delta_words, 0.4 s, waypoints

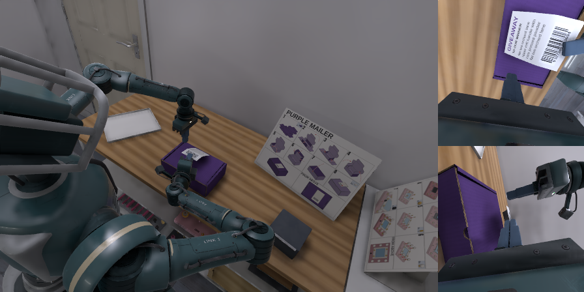R -47 681 654, 12 16 98, 9 -98 15, 0. L -76 683 761, 0 100 0, -52 0 -85, 0. Base. Camera 821, 7 68 73, 99 -10 0

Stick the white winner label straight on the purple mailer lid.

R left 1 down 9 near 1 tipaway 0 open 2 L right 18 down 3 near 11 tipaway 0 open 2 B500500500
